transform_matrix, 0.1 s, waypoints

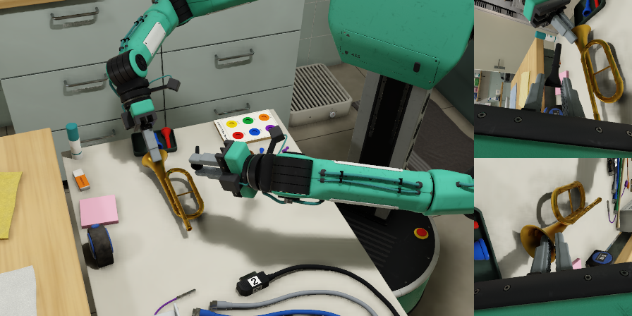R 581 -362 53, 41 62 -67, 45 49 74, 7. L 632 -213 145, 1 -94 -34, -14 34 -93, 24. Camera 1347 242 963, -65 -34 -68, -49 87 4
right matrix: -0.792 0.453 0.410 0.581 0.606 0.493 0.624 -0.362 0.080 0.742 -0.665 0.053; gripper: 0.007
left matrix: -0.990 -0.140 0.012 0.632 -0.059 0.335 -0.940 -0.213 0.128 -0.932 -0.340 0.145; gripper: 0.024

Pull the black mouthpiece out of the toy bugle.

right matrix: -0.792 0.452 0.411 0.581 0.606 0.492 0.625 -0.363 0.080 0.744 -0.663 0.050; gripper: 0.000
left matrix: -0.988 0.046 -0.144 0.571 0.151 0.329 -0.932 -0.270 0.005 -0.943 -0.332 0.159; gripper: 0.001
